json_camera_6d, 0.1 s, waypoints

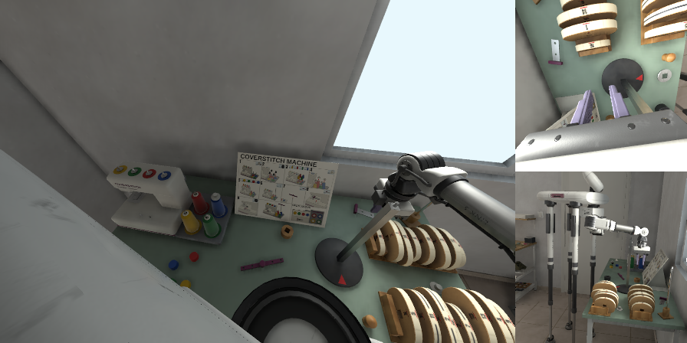R 391 144 561, 6 70 71, -11 72 -69, 30. Base. Head 29 46. Camera 1479, 0 -70 -72
{"arm": {"position": [0.391, 0.144, 0.561], "rotation": [0.992, 0.041, -0.122, -0.114, 0.716, -0.689], "gripper": 0.030}, "base": [0.000, 0.000, 0.000], "head": [0.499, 0.798]}

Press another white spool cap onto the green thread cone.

{"arm": {"position": [0.403, 0.153, 0.560], "rotation": [0.977, 0.105, -0.186, -0.205, 0.706, -0.679], "gripper": 0.030}, "base": [0.000, 0.000, 0.000], "head": [0.499, 0.798]}
